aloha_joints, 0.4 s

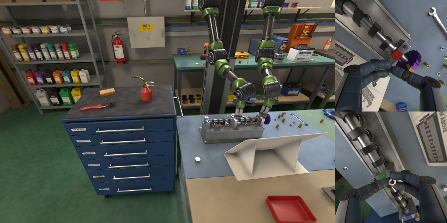R joints -12 26 54 23 -112 37, 532 -81 177, 0 0 -100, 93 -38 0, 2, tips 0 -12 129, 12 5 131, -12 9 131. L joints -19 25 55 -23 -113 -36, 533 107 176, 0 0 -100, -61 79 0, 0, tips 0 8 128, 12 -8 129, -12 -12 132. Torso joints 841. Base. Camera 1364 -581 802, -83 4 -56, 6 100 -2
[-0.330, 0.435, 0.957, -0.394, -1.973, -0.628, 0.00, 0.000, 0.008, 0.128, 0.012, -0.008, 0.129, -0.012, -0.012, 0.132, -0.217, 0.451, 0.934, 0.406, -1.958, 0.643, 0.02, 0.000, -0.012, 0.129, 0.012, 0.005, 0.131, -0.012, 0.009, 0.131, 0.841, 0.000, 0.000, 0.000]

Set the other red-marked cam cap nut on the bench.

[-0.330, 0.432, 0.968, -0.396, -1.979, -0.630, 0.00, 0.000, 0.003, 0.125, 0.012, -0.005, 0.127, -0.012, -0.003, 0.127, -0.217, 0.451, 0.936, 0.406, -1.958, 0.643, 0.00, 0.000, -0.009, 0.127, 0.012, 0.004, 0.130, -0.012, 0.005, 0.128, 0.841, 0.000, 0.000, 0.000]
